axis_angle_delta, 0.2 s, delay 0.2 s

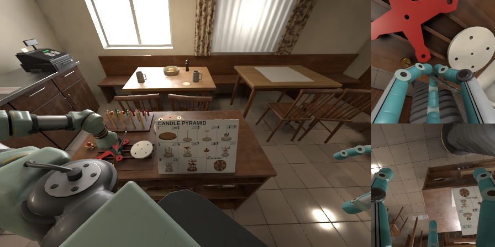R 403 -204 391, 0 0 -100, 0 100 0, 142, tips 0 -82 147, 71 41 147, -71 41 147. L 191 582 103, 12 -3 -99, 99 12 12, 4, tips 0 10 147, 9 -5 147, -9 -5 146. Base. Head 37 42. Camera 91 52 669, 59 44 -68, 60 -80 0

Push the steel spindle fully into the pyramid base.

right rotation: -0.47 -0.88 0.05 0.1
left position: -2.1 0.1 1.6; rotation: -0.27 -0.73 -0.63 7.4; gripper: 0.3; thumb: 0.0 0.0 0.0; index: -0.1 0.0 0.0; middle: 0.2 0.0 0.0
base: 0.0 0.0 0.0
